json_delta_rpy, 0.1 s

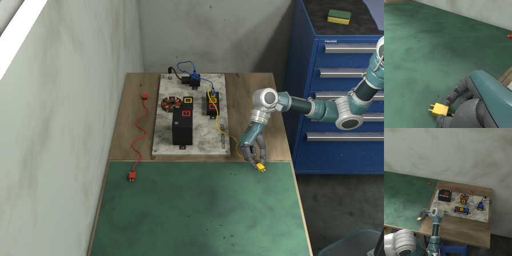R 450 -278 15, -2 56 -83, 100 3 0, 5, tips 16 31 125, 15 60 126, 7 44 68, -10 40 60, -21 40 55. Base. Camera 1163 577 1096, -36 -67 -65, -88 48 -1

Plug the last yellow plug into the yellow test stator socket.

{"arm": {"position": {"x": 0.0, "y": -0.2, "z": 0.6}, "grip": 0.00, "thumb": {"thumb_x": 1.0, "thumb_y": 2.4, "thumb_z": -2.0}, "index": {"index_x": 1.0, "index_y": -2.9, "index_z": -1.9}, "middle": {"middle_x": 0.0, "middle_y": 0.1, "middle_z": -1.2}, "ring": {"ring_x": 0.0, "ring_y": 0.9, "ring_z": -1.5}, "little": {"little_x": -0.5, "little_y": 1.0, "little_z": -1.1}}}
